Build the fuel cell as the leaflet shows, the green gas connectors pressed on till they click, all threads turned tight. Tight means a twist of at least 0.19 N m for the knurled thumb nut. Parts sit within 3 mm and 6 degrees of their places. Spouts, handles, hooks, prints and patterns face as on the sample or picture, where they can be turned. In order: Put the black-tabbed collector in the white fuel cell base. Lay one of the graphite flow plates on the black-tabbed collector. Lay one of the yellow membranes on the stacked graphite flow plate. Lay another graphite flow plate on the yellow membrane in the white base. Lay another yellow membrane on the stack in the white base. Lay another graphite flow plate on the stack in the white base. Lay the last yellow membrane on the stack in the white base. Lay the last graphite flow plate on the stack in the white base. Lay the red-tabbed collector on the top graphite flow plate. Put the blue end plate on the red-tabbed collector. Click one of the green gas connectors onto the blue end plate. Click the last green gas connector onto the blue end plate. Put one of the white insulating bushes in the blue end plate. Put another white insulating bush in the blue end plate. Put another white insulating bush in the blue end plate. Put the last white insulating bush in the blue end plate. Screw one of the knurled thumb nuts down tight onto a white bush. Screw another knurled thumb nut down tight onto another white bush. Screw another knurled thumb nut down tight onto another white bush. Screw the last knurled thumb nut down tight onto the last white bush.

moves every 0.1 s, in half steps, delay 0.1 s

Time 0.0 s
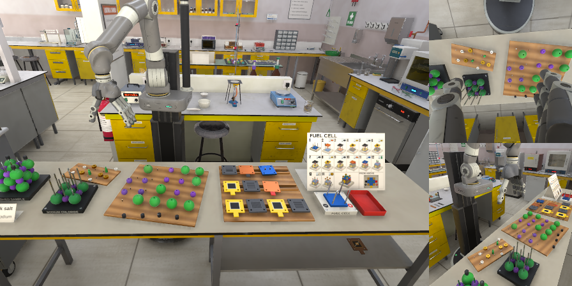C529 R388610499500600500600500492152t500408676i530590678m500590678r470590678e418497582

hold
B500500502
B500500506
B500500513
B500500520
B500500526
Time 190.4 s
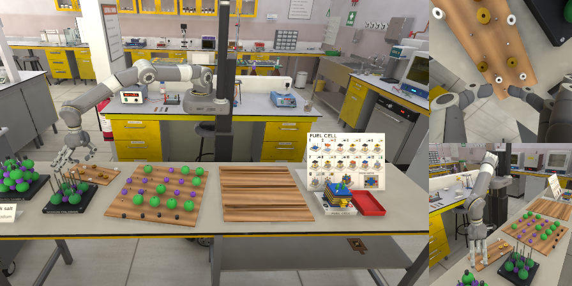C529 R332678512497600496430495429026t500474658i530624658m500524660r470623658e414570559

hold
R500514503
R500528503
R499534502
R500532500
R500524500
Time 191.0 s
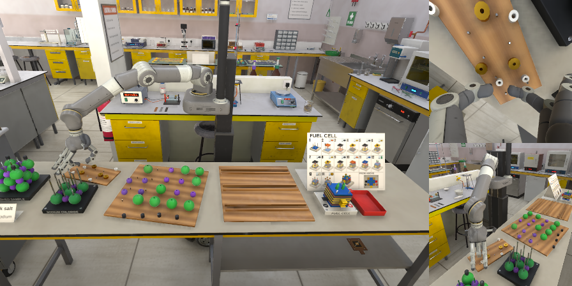C529 R332683512497600496430495429026t500474658i530624658m500524660r470623658e413573559

R500514500
R500508500
hold
hold
hold
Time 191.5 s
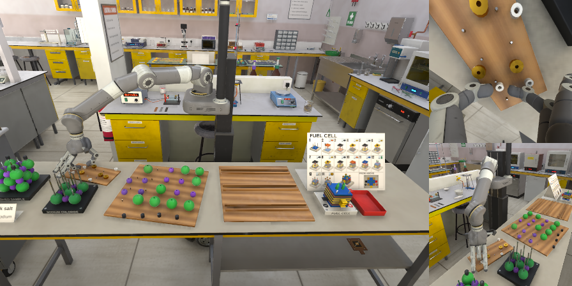C529 R332687512497600496430495429026t500474658i530624658m500524660r470623658e412576559

Rt500505500i500501499m500495500
hold
hold
R502500501t500504500m500495500
Rm500495500
Rt500503500m500495500
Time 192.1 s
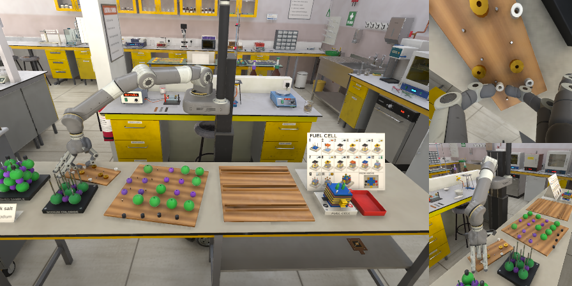C529 R332687512496600496430495429015t500479658i530623659m500518660r470623658e412576559

Rt500504500m500495500
Rt500504500m500495500
Rt500499500m500499500
Rt500501498i500501499m500497498r500500499
Rt500503497i500497502m500494496r500497503
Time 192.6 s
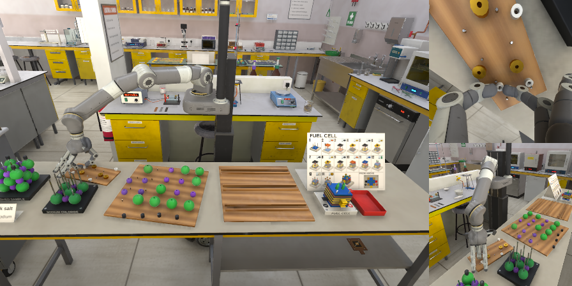C529 R332687512496600496430495429009t500481659i530623659m500514661r470623658e412576559

R500500500i500493506m500494496r500493506
R500494500t500505498i500491507m500493497r500492506
R500486500i500493505r500491507
R500468500i500494504r500493505
R503446500503502500500i500494504m500493496r500493505
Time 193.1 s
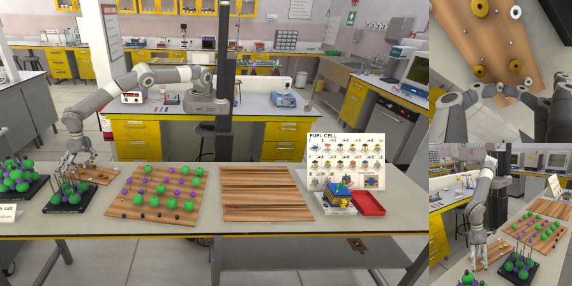C529 R332685512497600496430495429009t500481658i530611668m500513660r470613667e413575559

R510424497i500494504r500496503e519454491
R518408496502502497500i500494504r500496502e527446490
R525400496504504495500i500496502r500499500e525442496
R528404496504504495500
R525420496505502496500
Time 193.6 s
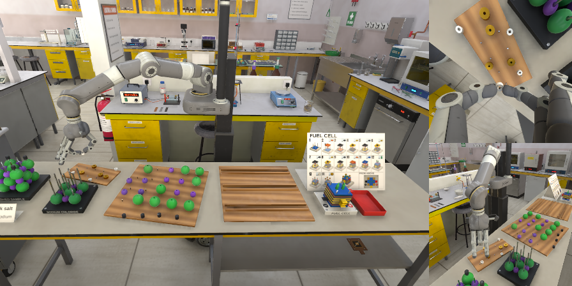C529 R336661511498600498428497431009t500482658i530603673m500513660r470603673e418561557

R521442495i500497501
R512466497502502497500i500496502
Ri500495502
R499498502i500495502
hold
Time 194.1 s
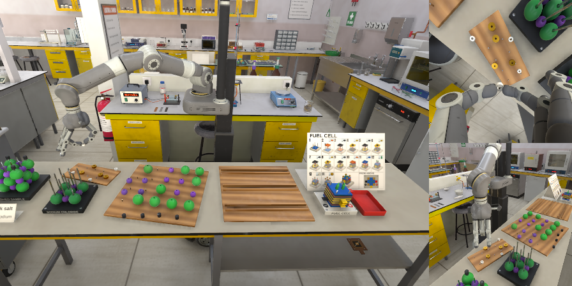C529 R340650511500600500427500432009t500482658i530599675m500513660r470602674e422553558

Ri500497501m500492496
B497500500
B487500500
B472500500
B459500500
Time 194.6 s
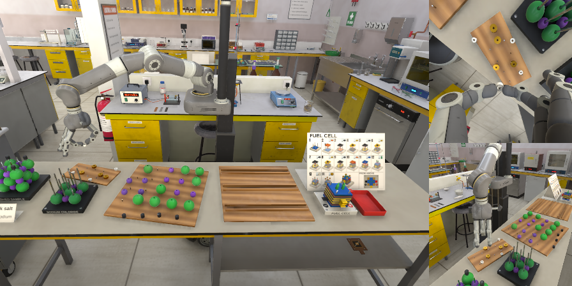C529 R343651511501600500427501432009t500481658i530595676m500513660r470602674e424553558

B450500500
B444500500
B442500500
R503498500 B445500501
B450500501
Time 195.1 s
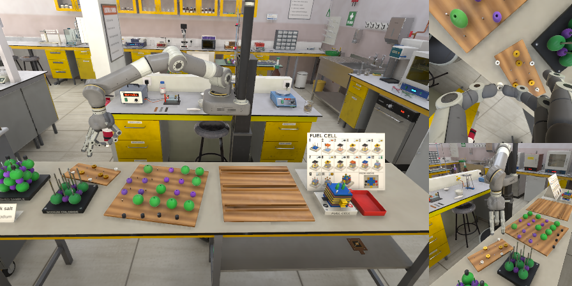C529 R373650511500600500427500432009t500481658i530595676m500513660r470602674e452553558

B459500500
B472500500
B486500500
B496500502
B500500507
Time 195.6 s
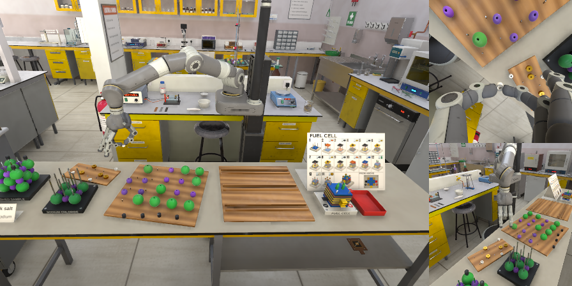C529 R390650511500600500427500432009t500481658i530595676m500513660r470602674e472553558

B501500514
B501500521
B500500528
R501500498 B500500534
B500500540
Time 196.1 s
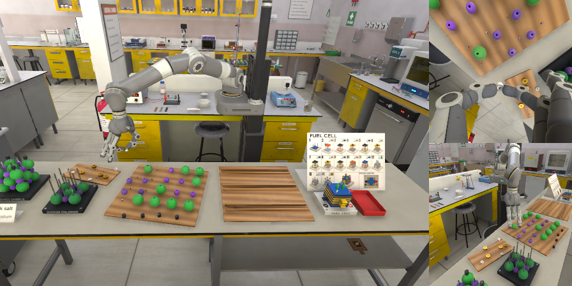C529 R398650499500600500432500427009t500481658i530595676m500513660r470602674e476553554

B500500545
B500500551
R503500500 B500500557
B500500561
B500500565
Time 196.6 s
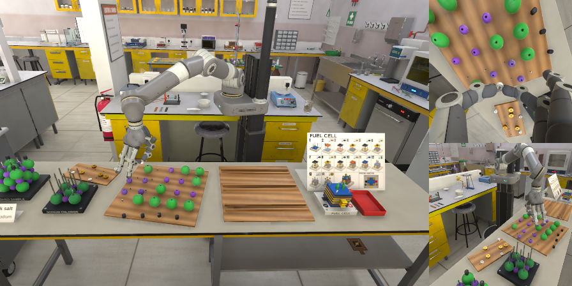C529 R427650473500600500448500415009t500481658i530595676m500513660r470602674e491553542

B500500569
B500500573
B500500576
B500500578
B500500580
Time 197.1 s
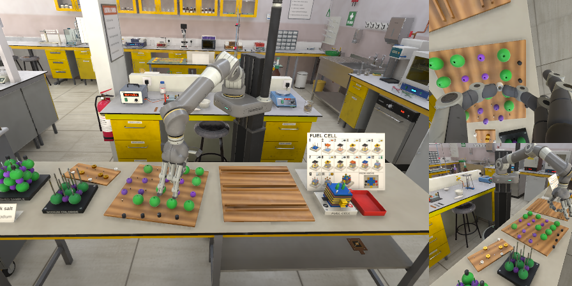C529 R474650445500600500474500404009t500481658i530595676m500513660r470602674e516553530

R500498500 B500500581
B500500582
R500500500 B500500582
B500500582
B500500581
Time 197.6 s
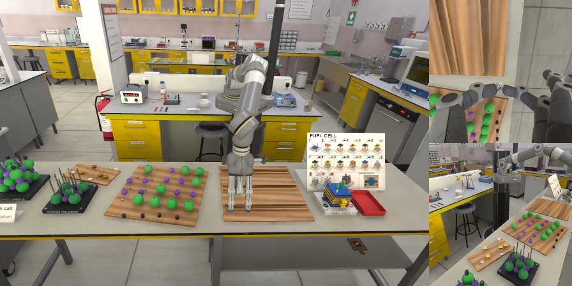C529 R534650431500600500505500400009t500481658i530595676m500513660r470602674e547553525

B500500579
B500500577
B500500574
B500500571
B500500567
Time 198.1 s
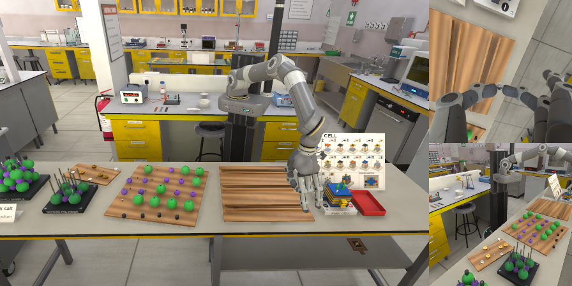C529 R592650436500600500534500406009t500481658i530595676m500513660r470602674e578553529

B500500563
B500500559
R497498500 B500500554
B500500548
B500500542
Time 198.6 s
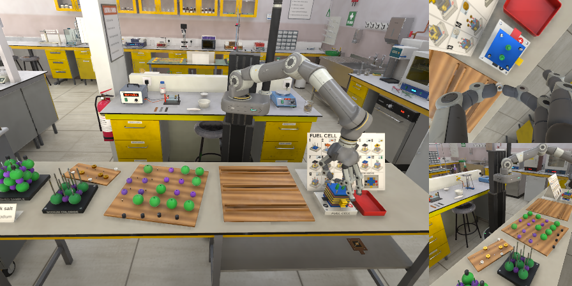C529 R634650452500600500555500417009t500481658i530595676m500513660r470602674e600553540

R498500499 B500500536
R498500499 B500500530
B500500524
R498500499 B500500517
R497500498 B500500510
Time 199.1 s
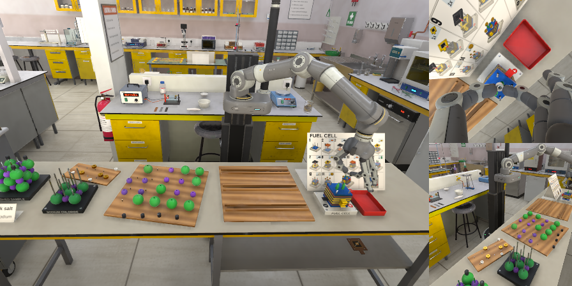C529 R655650464500600500565500424009t500481658i530595676m500513660r470602674e611553547

hold
hold
B500500500
R497508500498500499500
R493516500497502498500
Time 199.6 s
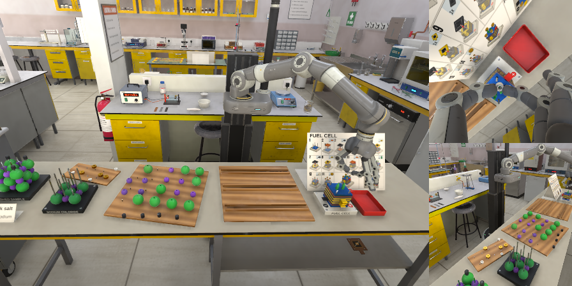C529 R656651464500600500566500425009t500481658i530595676m500513660r470602674e612553548

R487524500497502498500
R486528499497502498500
R487528500498504496500
R490524500497502498500
R493514500497502498500
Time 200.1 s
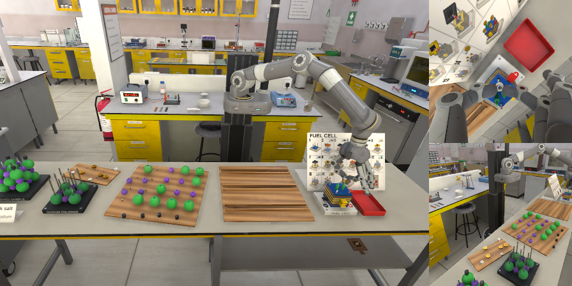C529 R653658464503600497564496423009t500481658i530595676m500513660r470602674e612552549

R497506500t500504499m500492495
hold
hold
R500500500
hold
